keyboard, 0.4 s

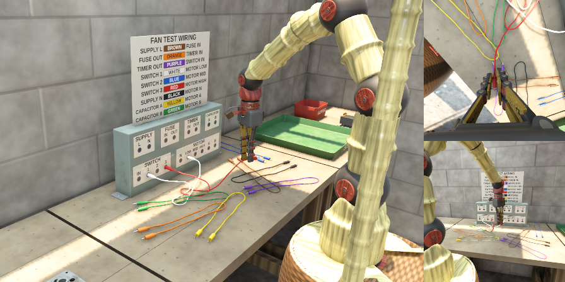R 154 527 1294, 6 100 2, -42 0 91, 10. Base. Camera 681, 1 35 94, 100 -4 0

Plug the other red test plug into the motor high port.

> a20 f4 w46 q24 l1 x10
